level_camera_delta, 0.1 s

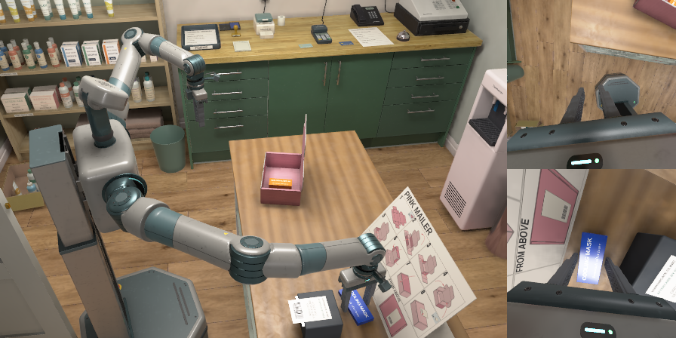R 307 1176 767, 0 100 0, -95 0 -33, 67. L -237 1002 1542, 0 100 0, 41 0 -91, 34. Base. Camera 1192, -1 63 77, 100 1 0

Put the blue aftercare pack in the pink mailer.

R500500499500500500497 L500500500500500500500 B500500500
